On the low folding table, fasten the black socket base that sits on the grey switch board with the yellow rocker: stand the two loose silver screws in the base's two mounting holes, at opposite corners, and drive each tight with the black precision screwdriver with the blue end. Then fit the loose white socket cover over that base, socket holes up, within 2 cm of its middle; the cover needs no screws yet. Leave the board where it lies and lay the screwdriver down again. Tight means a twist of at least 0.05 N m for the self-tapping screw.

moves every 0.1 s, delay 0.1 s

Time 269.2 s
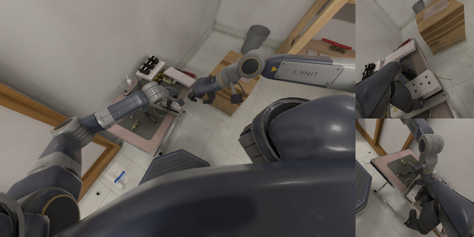C564 R525610324500600500402500521012t518528606i517566608m506543574r490541566l479539559e616536285 L493641343500600499461499408046t515485624i524424625m507424625r490458556l478458551e413596282

L500500499
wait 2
L500500500
L499501500
hold
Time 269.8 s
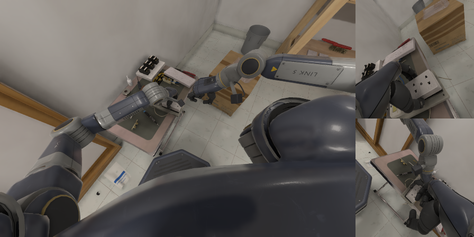C564 R525610323500600500402500521012t518528606i517566608m506543574r490541566l479539559e616536285 L493642343500600499461499408046t515485624i524424625m507424625r490458556l478458551e413596282

hold
L500499499
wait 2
L500500499
L500501499
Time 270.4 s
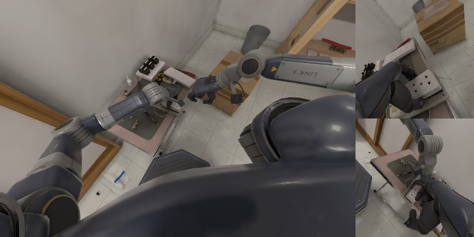C564 R525610324500600500402500521012t518528606i517566608m506543574r490541566l479539559e616536285 L493642343500600499461499408046t515485624i524424625m507424625r490458556l478458551e413597282

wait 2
Lt501490499i500505499m500505499
Lt499500500i500501500m500501500
Lt500501500i500498500m500498500
Lt500502500i500497500m500497500
Lt500503500i500496500m500496500
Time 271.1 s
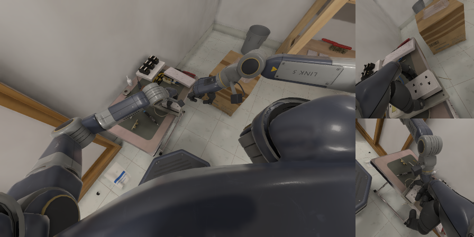C564 R525610324500600500402500521012t518528606i517566608m506543574r490541566l479539559e616536285 L493642343500600499461499408050t515488624i524422625m507422625r490458556l478458551e413597282

Lt500507500i500492500m500492500r500501502l500501501
Lt500507500i500491500m500491500r501503503l501503503
Lr500501506l500501504
Lr500500504l500501503
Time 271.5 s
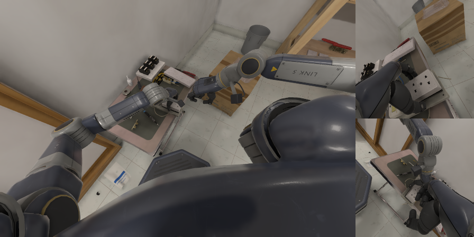C564 R525610324500600500402500521012t518528606i517566608m506543574r490541566l479539559e616536285 L493643343500600499461499408066t515494624i524413625m507413625r490460559l478460553e413597282

Lr500500503l501501505
Lr500500502
Lr500500502l501500504
Lr500500502l500500502
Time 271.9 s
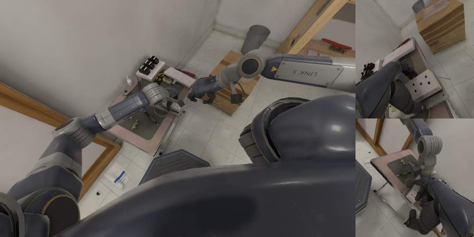C564 R525610324500600500402500521012t518528606i517566608m506543574r490541566l479539559e616536285 L493642343500600499461499408068t515495624i524412625m507412625r490460564l479461559e413597282

Lr500500502
Li500499500r500500502
L499497500t500499500
L499491499e498494504
L500484499e497491506
L500477499e498490506
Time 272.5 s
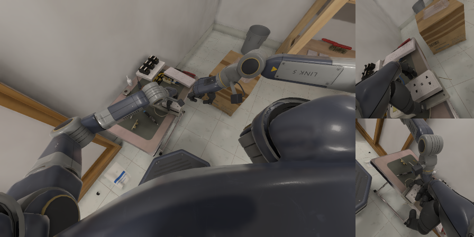C564 R525609324500600500402500521012t518528606i517566608m506543574r490541566l479539559e616536285 L493640343500600499461499408068t515495624i524412625m507412625r490460566l479461560e412594283

L496473497e495489504
L489473493e489490499
L479474486500501500500e480492491
L468474479500502500500e471494482
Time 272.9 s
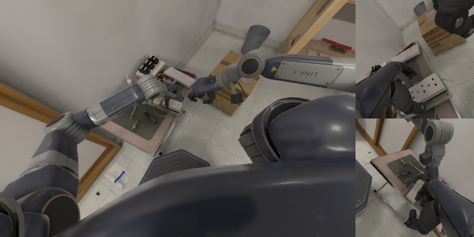C564 R525610323500600500402500521012t518528606i517566608m506543574r490541566l479539559e616536285 L489629341500600499461499408068t515495624i524412625m507412625r490460566l479461560e407590282

L461475476500503500500e466495474
L460476475500503500500e467494471
L461476475500503500500e470493470
L461476475e472493468
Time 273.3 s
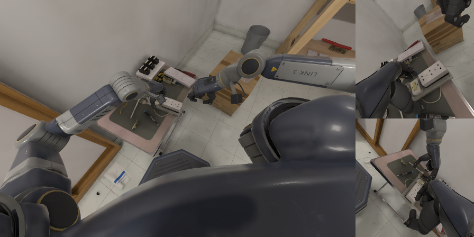C564 R525610324500600500402500521012t518528606i517566608m506543574r490541566l479539559e616536285 L473618331500600500457500410068t515495624i524412625m507412625r490460566l479461560e393588270

L466478478500502500500e477493470
L474484483
L484491489
L493496495499501501500
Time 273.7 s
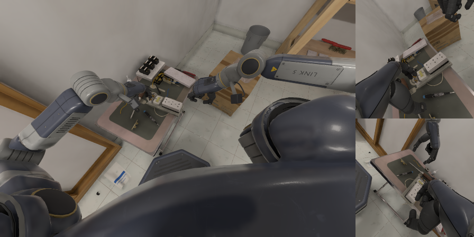C564 R525610324500600500402500521012t518528606i517566608m506543574r490541566l479539559e616536285 L460610323500600501455501411068t515495624i524412625m507412625r490460566l479461560e385586259

hold
L500499500500500500500
hold
hold
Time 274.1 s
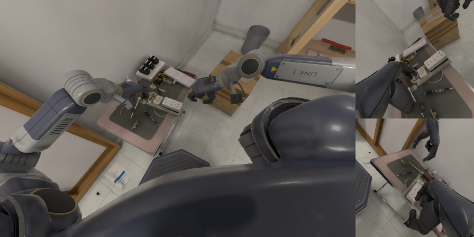C564 R525610324500600500402500521012t518528606i517566608m506543574r490541566l479539559e616536285 L459609322500600500455500411068t515495624i524412625m507412625r490460566l479461560e385586259

hold
hold
hold
hold
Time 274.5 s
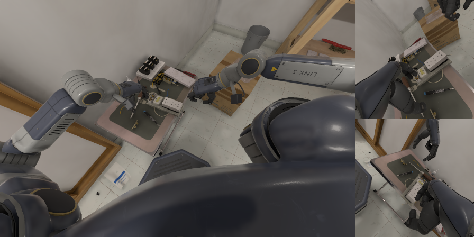C564 R525610324500600500402500521012t518528606i517566608m506543574r490541566l479539559e616536285 L459609322500600500455500411068t515495624i524412625m507412625r490460566l479461560e385586259

hold
hold
hold
hold
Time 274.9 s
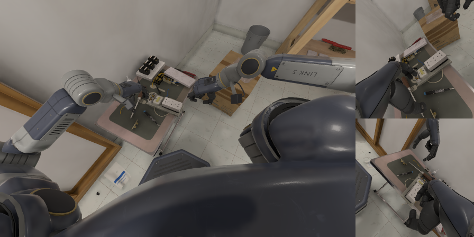C564 R525610324500600500402500521012t518528606i517566608m506543574r490541566l479539559e616536285 L459609322500600500455500411068t515495624i524412625m507412625r490460566l479461560e385586259

done
